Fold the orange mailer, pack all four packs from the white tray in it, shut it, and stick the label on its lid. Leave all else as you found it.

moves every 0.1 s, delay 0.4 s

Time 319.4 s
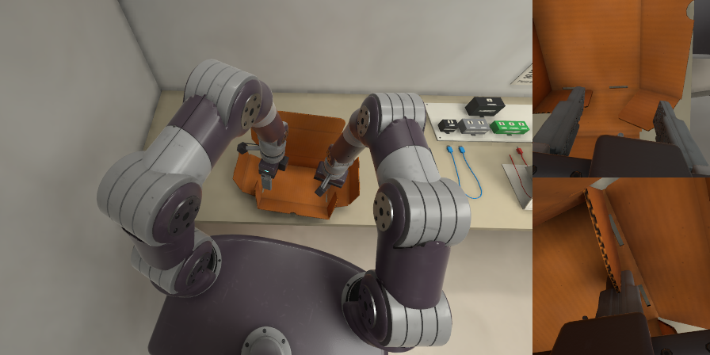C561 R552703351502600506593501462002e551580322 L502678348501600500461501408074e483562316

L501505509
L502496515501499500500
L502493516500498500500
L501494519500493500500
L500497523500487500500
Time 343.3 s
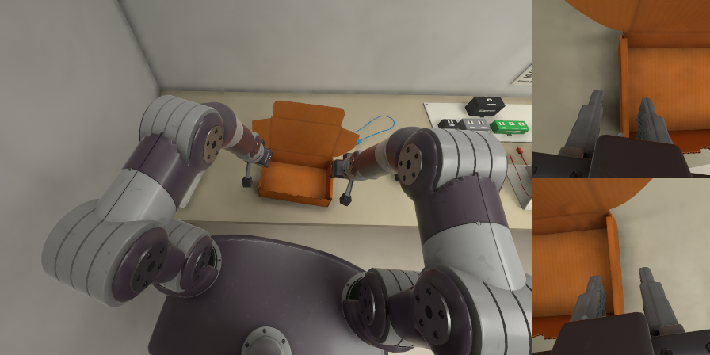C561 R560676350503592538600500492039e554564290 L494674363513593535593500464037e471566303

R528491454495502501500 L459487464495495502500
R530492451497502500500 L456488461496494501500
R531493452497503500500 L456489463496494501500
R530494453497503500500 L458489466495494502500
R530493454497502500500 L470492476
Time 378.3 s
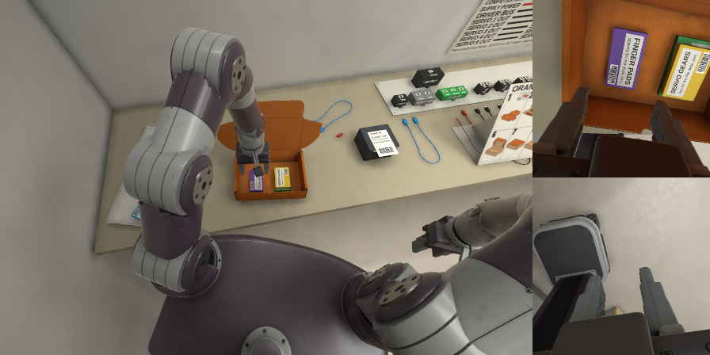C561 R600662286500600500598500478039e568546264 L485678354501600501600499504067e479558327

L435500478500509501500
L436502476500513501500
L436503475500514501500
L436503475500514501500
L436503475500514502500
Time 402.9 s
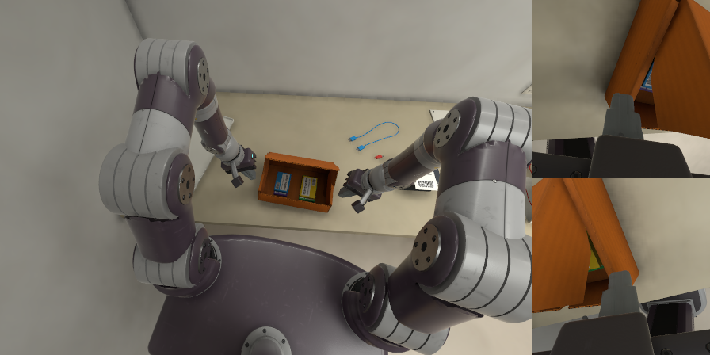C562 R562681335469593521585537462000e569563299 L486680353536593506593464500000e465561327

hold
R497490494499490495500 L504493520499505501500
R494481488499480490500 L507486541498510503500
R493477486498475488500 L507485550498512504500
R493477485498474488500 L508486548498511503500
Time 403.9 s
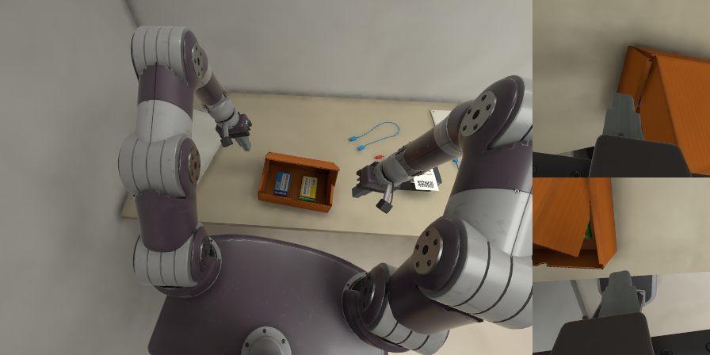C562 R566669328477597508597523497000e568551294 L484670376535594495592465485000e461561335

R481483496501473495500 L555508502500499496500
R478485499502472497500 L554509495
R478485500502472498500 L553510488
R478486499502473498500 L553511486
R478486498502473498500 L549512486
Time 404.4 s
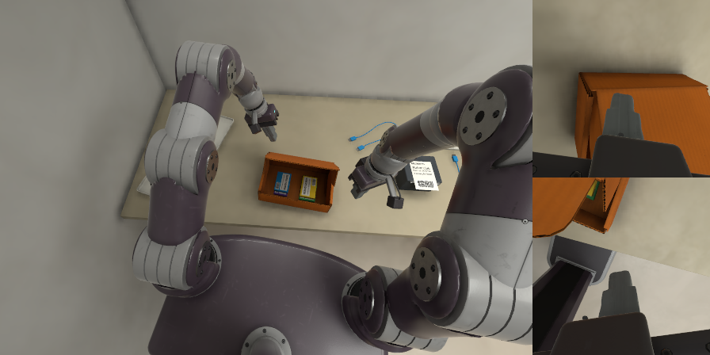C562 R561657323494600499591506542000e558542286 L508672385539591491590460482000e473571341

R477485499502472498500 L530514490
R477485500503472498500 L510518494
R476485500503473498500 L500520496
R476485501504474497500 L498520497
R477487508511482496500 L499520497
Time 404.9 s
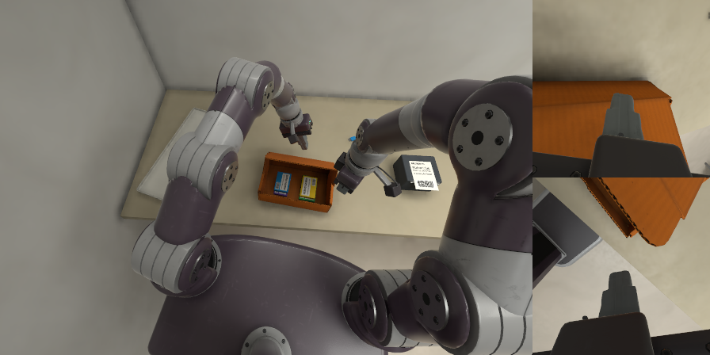C562 R549650323499600501559499581000e551538280 L535679380540591491589459483000e489578339

R478489515519492495500 L499518497
R477490520523498495500e493498487 L500511497
R476490520524499496500e493500491
R483493513517499498500 L499500499
R492497504
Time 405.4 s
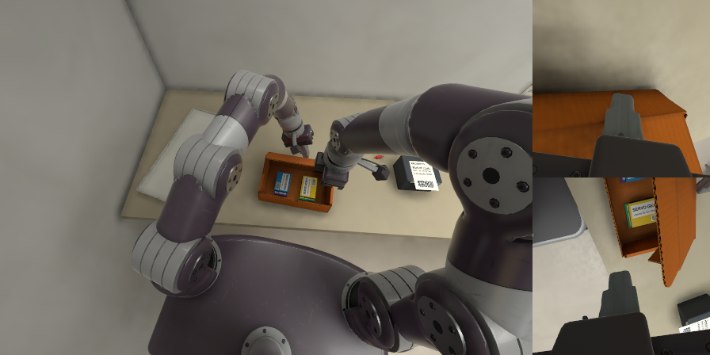C562 R538643326504599515521485597000e547535272 L536690379541591492589458483000e492586341

R498499500
hold
R500500500
R502509506
R504519512500500501500e493509522
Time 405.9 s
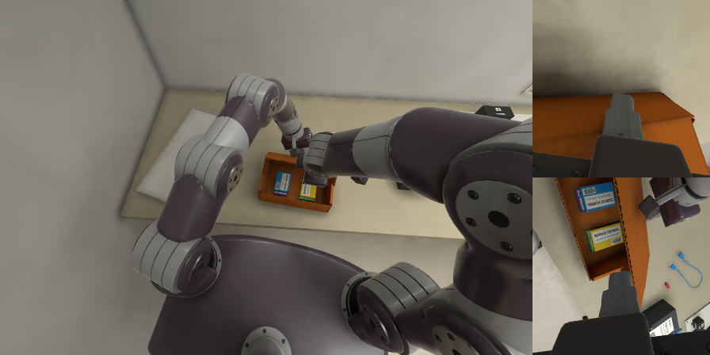C561 R530640333509591542517457589000e544535267 L536692378541591492589458483000e492588341

R504518511e494508521
R502510506
R501506502
R500506500
R500509498
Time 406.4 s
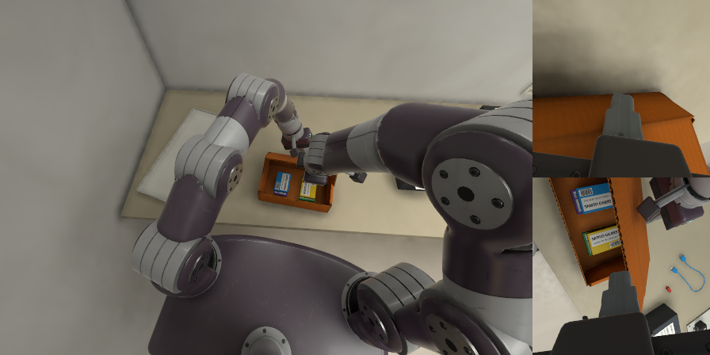C561 R531645337508591541518458589000e543537272 L536692378541591492589458483000e492588341

R499513495
R499515493
R499517493
R498520494e496512506
R498523495
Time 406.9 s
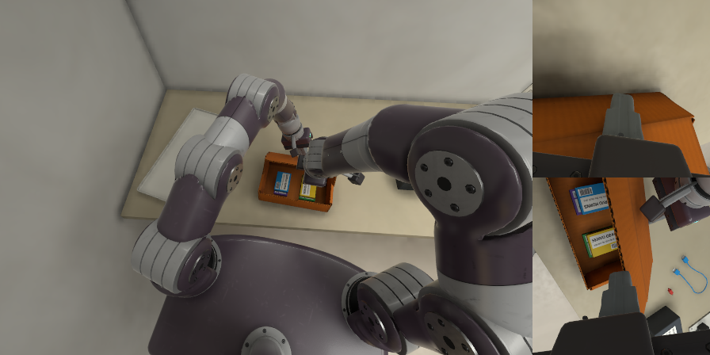C561 R531649337508591542518458589000e542540275 L536692379541591493589458483000e492588342

R499525499
R500526502
R500524504
R501522507
R502521512
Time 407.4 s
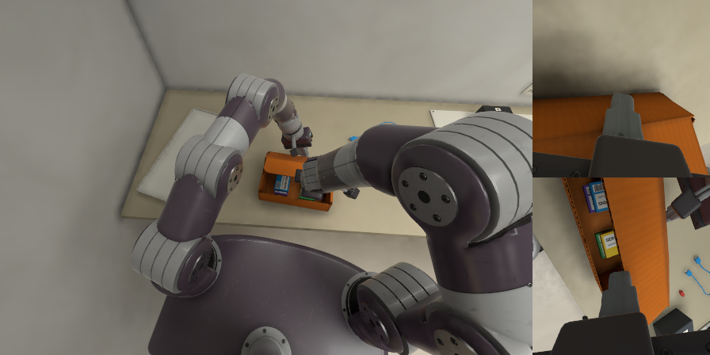C561 R530658333508591541518458589000e541545275 L536691379541591493589458483000e492588342

R502518513500500500500
R500500499495500501500
R496480482490500502500
R496471478489500502500
R497473484489500502500
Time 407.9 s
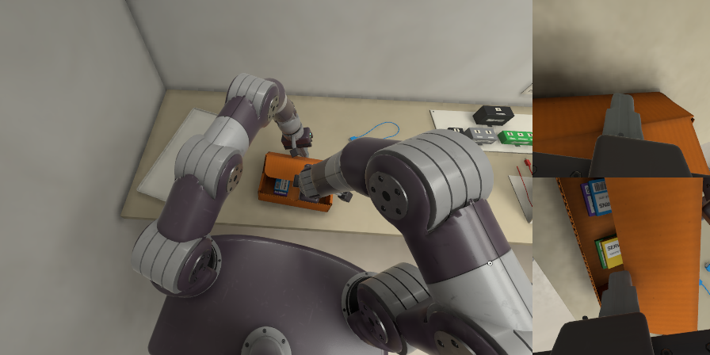C561 R531670337508591541518458589000e539556280 L536691379541591492589458483000e492588341

R498477489490500502500
R499479490491500501500
R499483491493500501500
R498491493496500501500
hold
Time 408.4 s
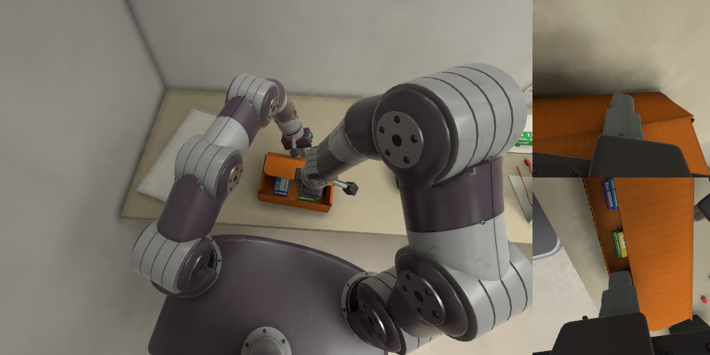C561 R530660330505597525519474595000e537542287 L536692378541591492589458483000e492588341

R500500498
hold
R502499508498500500540
R504496523496499501540
R506495535494499502540
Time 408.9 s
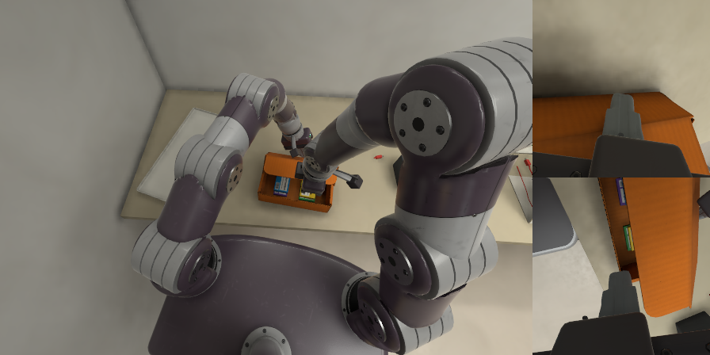C561 R529654328504598518520482596000e539536286 L536691378541591492589458483000e492588341

R507495539494500501516
R507495539494500501500
R507494539495500501500
R505499526495500501500
R501507502496500501500
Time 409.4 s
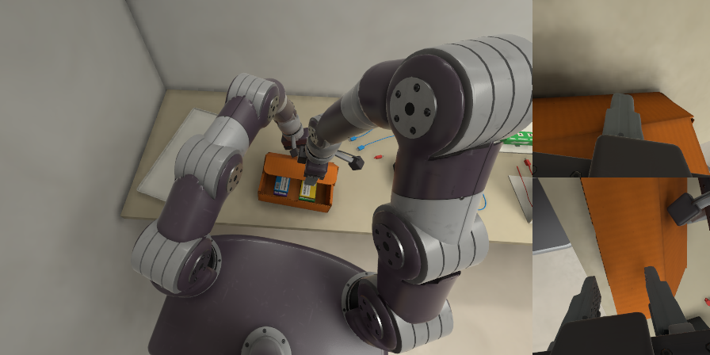C562 R531653339502599511519489598055e540538291 L536692378541591492589458483000e492588341

R498513486497500500500
R497514483
R497515485
R497515487
R497515487
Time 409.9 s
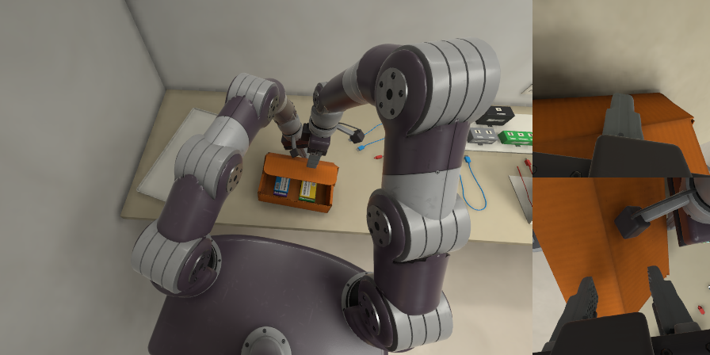C562 R534654350500600500519500598055e542545301 L536692378541591492589458483000e492588341

R498515487
R498515490
R499517496
R500518501
R501518503
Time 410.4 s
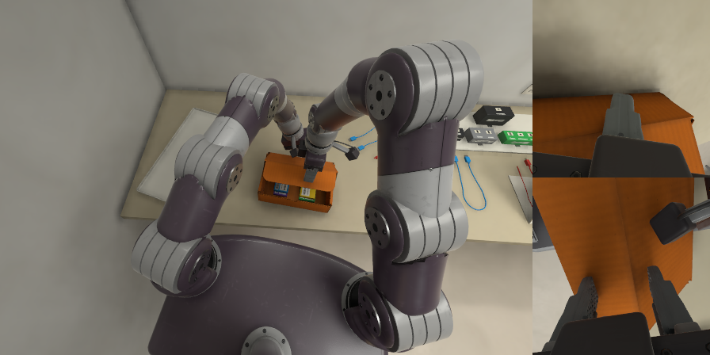C562 R532662343500600500519500598055e540547303 L536692378541591492589458483000e492588341

R501519506503500500500
R502519510508500499500
R503517510511500498500
R502513505510500498500
R500509501509500498500
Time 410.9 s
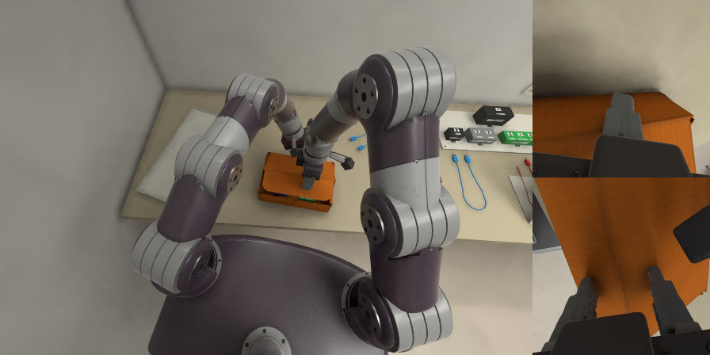C562 R532672342500600499519501598056e539552308 L536691379541591492589458483000e492588341

R500508499508500498500
R498511497507500499500
R497515494506500500500
R497515493504500500500
R499508495
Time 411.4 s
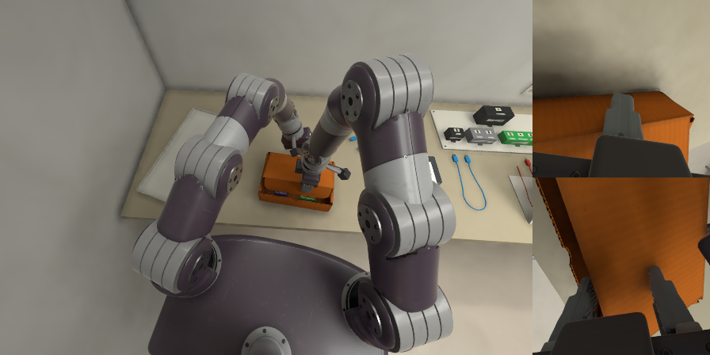C562 R533680344503599514519485597056e537557311 L536691379541591492589458483000e492588341

hold
R500501498499500500507
hold
hold
hold
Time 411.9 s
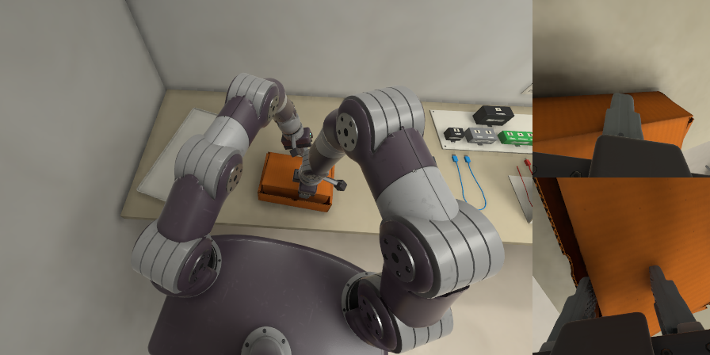C561 R532685342504598522519478596058e536564305 L536691379541591492589458483000e492588341

hold
R500495498497500501500
R500488497495500501500
R500486498494500501500
R501485499495500501500
R501487497494500501500
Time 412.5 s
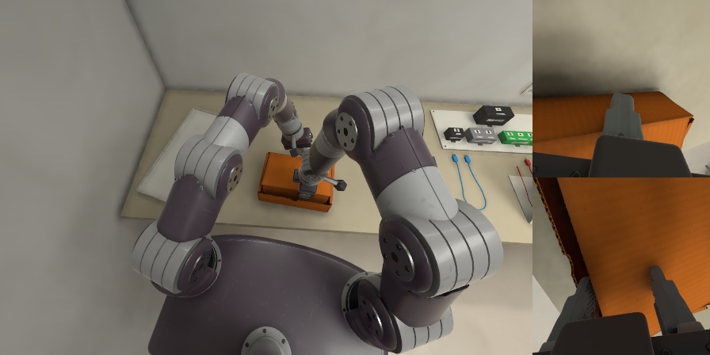C562 R532685342504598521518479596058e536563305 L536691378541591492589458483000e492588341

R501491498493500501500
R501503506491500502500
R501513512491500502500
R501515509
R500514506500500501500
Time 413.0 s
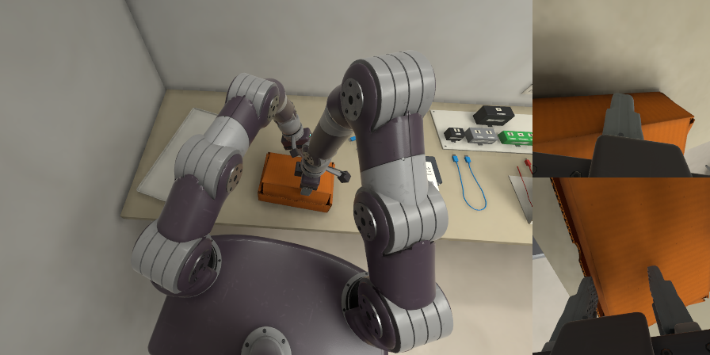C562 R532678341502599510519490598055e536555311 L536692378541591492589458483000e492588341

R500513505
R500512505
R500513505503500500507
R500513505
hold
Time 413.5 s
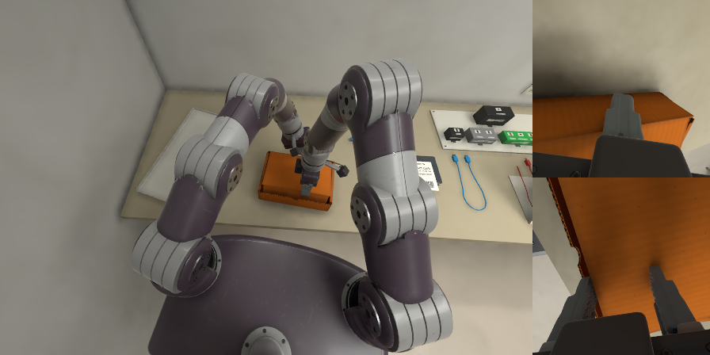C562 R532685343500600497519503598058e538562316 L536691379541591493589458483000e492588341

R501502501
hold
hold
hold
hold
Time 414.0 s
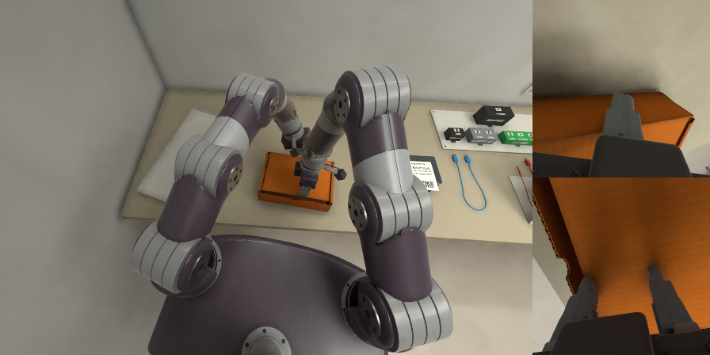C562 R532689344500600500519500598054e537566319 L536692379541591493589458483000e492588341

R501487500 L500489500
R502474499500502500500 L501476504
R508474495500511500500 L501460505
R515483491500520500500 L497454499
R519488489500525500500 L479464490501500504500
R519489489499526500500 L461478483501500508500
R519489489499527500500 L452485478501500510500
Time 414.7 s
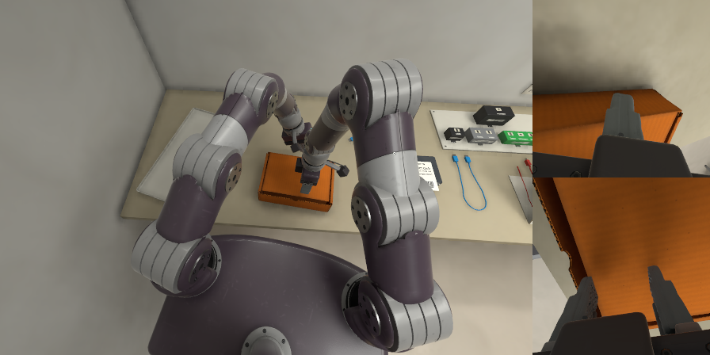C562 R533683344499600500522500598056e538562316 L536685380541591492589458483000e492585340

R519489489500527499500 L450486477502501511500
R519489489500527499500 L450486477502501511500
R520489488499527500500 L450486477501500511500
R520489489499527500500 L450489476501500510500
R520489490500526500500 L451492474501501510500
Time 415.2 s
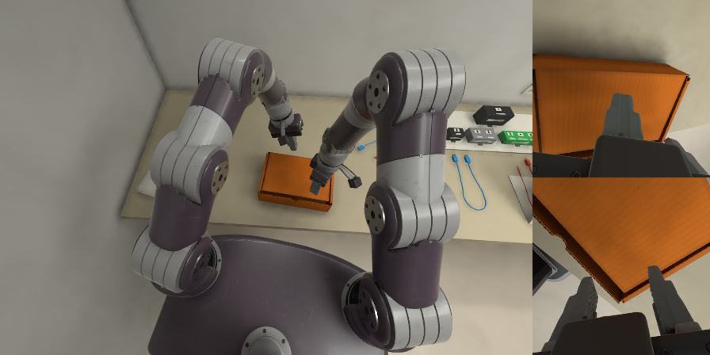C562 R543676339499600500564500577056e545555312 L520670373532595495593468482000e485566334

R519490489500526500500 L452495472501501509500
R519489489500527500500 L452497470501501508500
R519489489500527500500 L452499469500501507500
R520489489500526500500 L453498470500502508500
R520489489499526499500 L453498470501502508500
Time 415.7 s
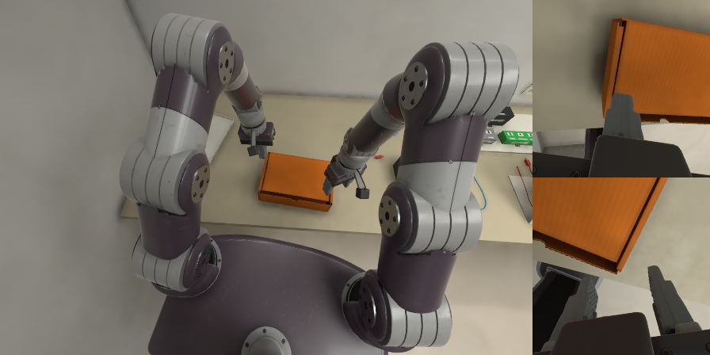C562 R554671334499600500593500536056e552549307 L494665361515599498597485481000e475552325

R518490490499525499500 L456499472501501507500
R511494493500516500500 L472499481
L490499492
hold
hold
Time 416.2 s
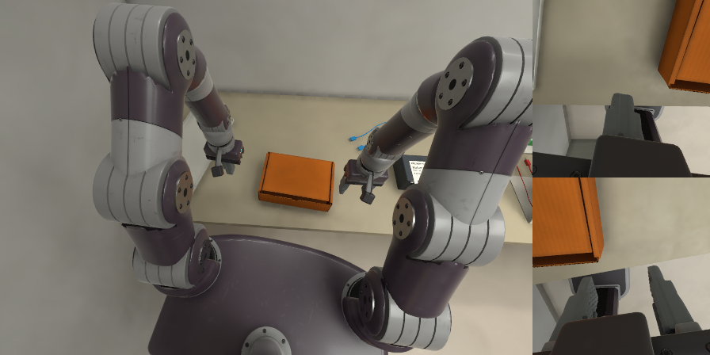C561 R564665329500600500599500487056e558544300 L469664346503600500598497479000e465545316

R500499499 L499500499500500501500 B499500500
B492499500
B479497501
L500498497 B464494501
B452492501
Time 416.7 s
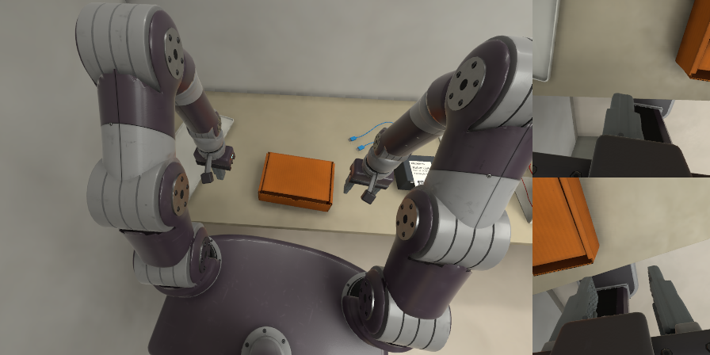C562 R566664328500600500598500478056e560543298 L464664343501600500598499479000e462543314

B445491500
B442491500
B443491501
B450492501
B460494501
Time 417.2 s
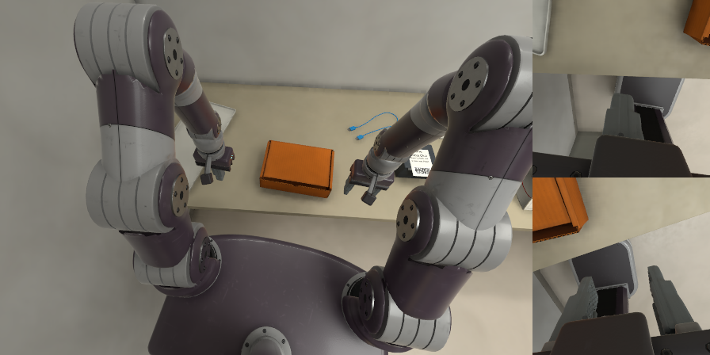C562 R566664327500600500598500478056e560542300 L464664342500600500598500479000e462543316

B474496500
B489498500
hold
hold
hold
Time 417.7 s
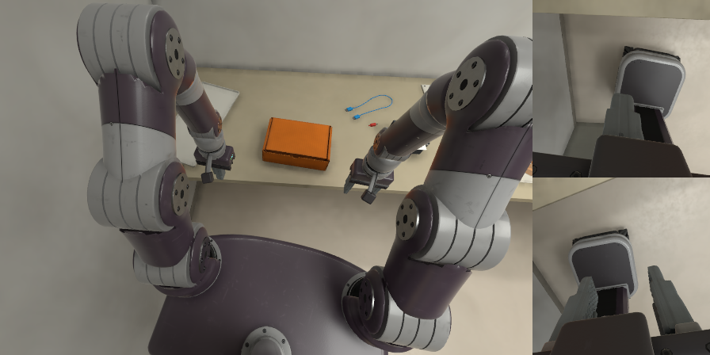C561 R566664329500600501598501478056e560543302 L464664344500600500598500479000e463543318

hold
hold
R520509510506493498479
R540519523512486495500
R549522527514484492500
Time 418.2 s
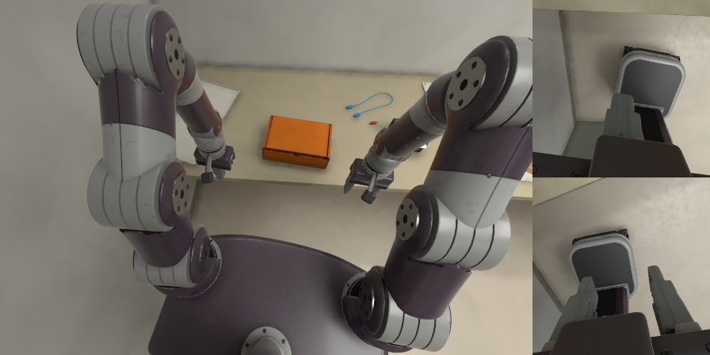C562 R566664327500600500598500478056e560543298 L464664342500600500598500479000e462543313

R551519525514484490500
R553516522513484488500
R556514519512484486500
R558513517510485484500
R557514516508485482500
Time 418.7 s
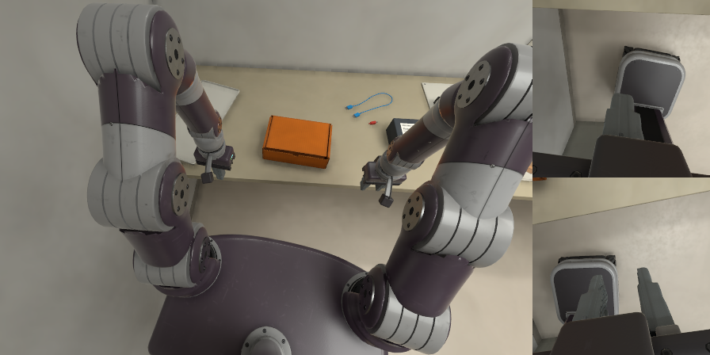C562 R581672337506599516600495497035e568548303 L464664343500600500598500479000e462543314

R557513515507485481500
R558511513506486480500
R558510510504487478500
R558509509503487477500
R558509507501487476500
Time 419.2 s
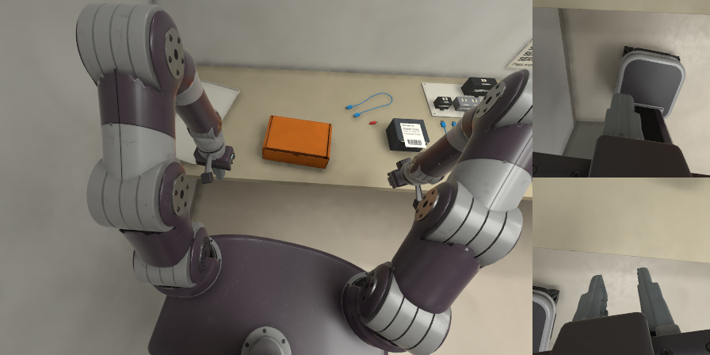C561 R610681347522590537592468522035e584560308 L464664343500600500598500479000e462543314

R554508508501486477500
R533504518505482482500
R510500529510477489500
R496497533512475492500
R492495531513475493500
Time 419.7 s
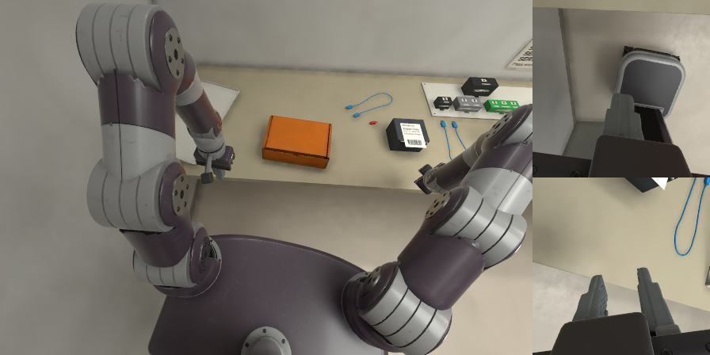C561 R641687352543576549565436541035e599575307 L464664343500600500598500479000e462543314

R490493527513475492500
R488491523513474491500
R487490519514475489500
R487490514513478489500
R491493507509486493500
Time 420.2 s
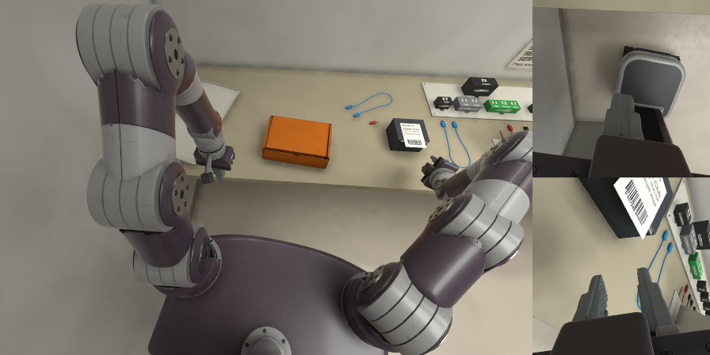C562 R644687368529557577532418548035e607588306 L464664343500600500598500479000e462543314

R496496502
hold
hold
R499498499500499500500
hold
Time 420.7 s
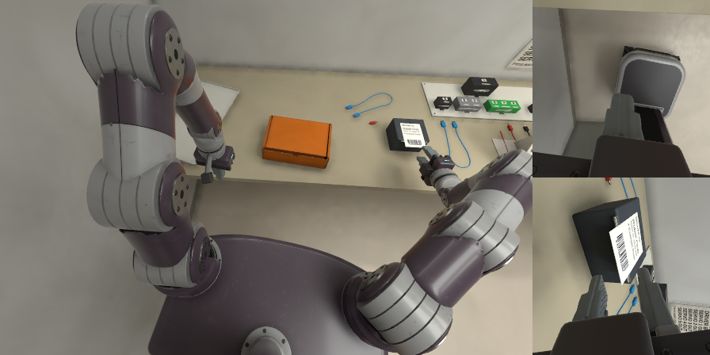C562 R639684375507538592503407538035e612598303 L464664343500600500598500479000e462543314

R499502505505500500500
R499509513514500499500
R499513518519500498500
R499511519518501498500
R499506518514501499500
R499501515508501500500
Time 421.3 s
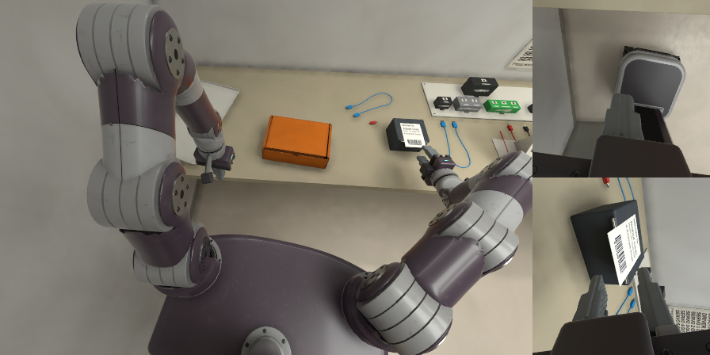C561 R639684377506535593503406535035e612601303 L464664343500600500598500479000e462543314

R499499510504500500500
R499499504
hold
hold
hold
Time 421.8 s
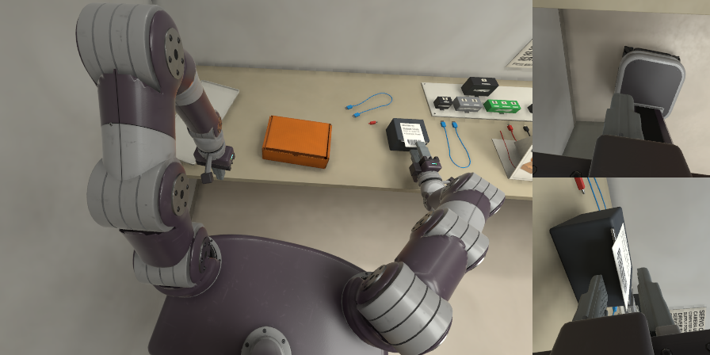C562 R639689386506510599501400510035e609623305 L464664343500600500598500479000e462543314

hold
hold
R499498499
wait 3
R499498500500500499466
hold
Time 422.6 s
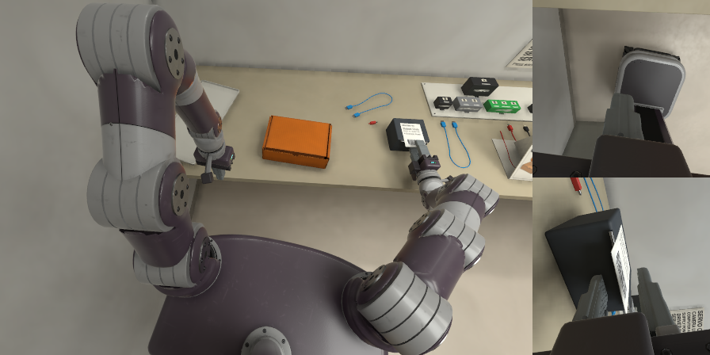C562 R639689388506509599501400509035e609625305 L464664343500600500598500479000e462543314

hold
R499499499
hold
hold
R499497493
R498493488
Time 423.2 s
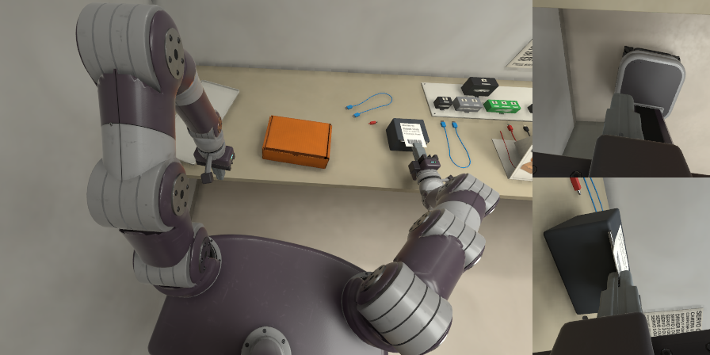C562 R639689388506509599500400509000e609624306 L464664343500600500598500479000e462543314

R498485482
R498475483
R498466487
R496462492500500500500
R478473497499501500500
R458487502499501500500
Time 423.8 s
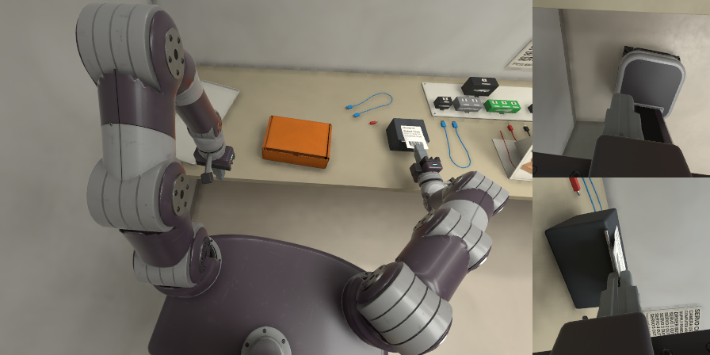C562 R639686383507509599500400509000e610619304 L464664342500600500598500479000e462543314

R447496504498501500500
R444499505498501501500
R443500505498501501500
R443500504498501500500
R443500504498501500500
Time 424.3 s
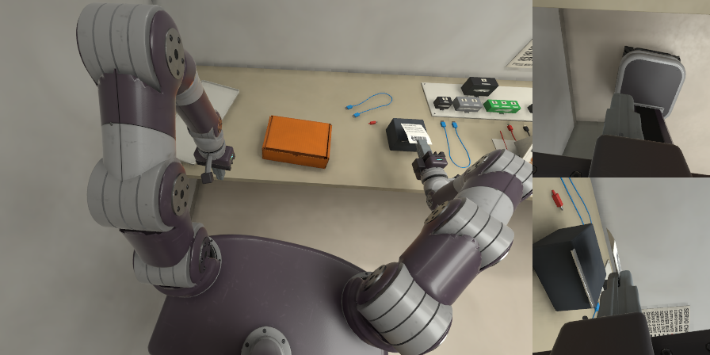C561 R630673380508510599501401510000e608601307 L464664343500600500598500479000e462543314

R443500504498501500500
R443500504498501500500
R443501504498502500500
R443501504498502501500
R444501503498501501500
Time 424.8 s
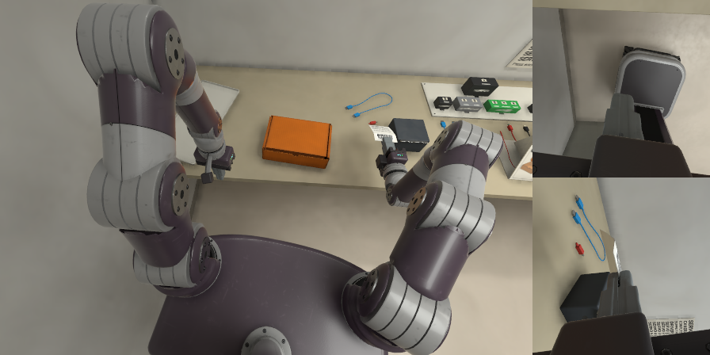C562 R600673383511515598502401515000e590595319 L464664343500600500598500479000e462543314

R445500503498501500500
R444500503498502500500
R444501503497502501500
R444501504497502501500
R444501503
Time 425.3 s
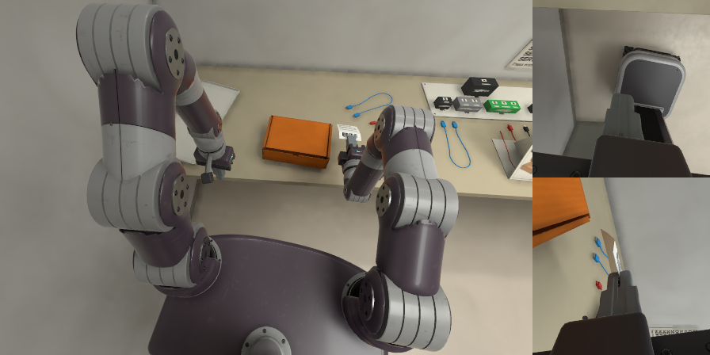C562 R571674385514520597503402520000e562593328 L464664343500600500598500479000e462543314

R448501502498501500500
R468500501498501501500
hold
R501499499
hold
